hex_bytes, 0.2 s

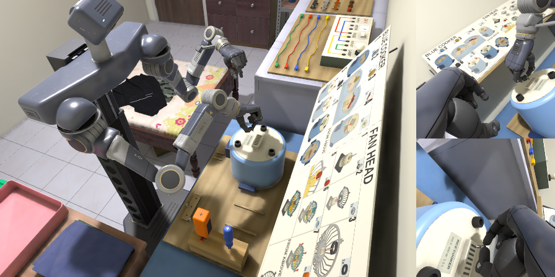R 96 779 800, 38 87 -30, 61 1 79, 0, tips 18 35 106, 19 54 108, 7 44 64, -10 42 58, -21 41 53. L 55 690 1039, 30 79 -54, -38 62 69, 22, tips 15 -21 124, 15 -73 126, 7 -44 74, -10 -40 66, -21 -40 59. Base. Camera 1003, -7 71 70, 99 10 0

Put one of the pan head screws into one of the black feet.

8409D584C7CB80B7BDFFF800800800800800800800800800800800800800800800800800800800800800C35800800800800800800800800800800800800800800800800800800
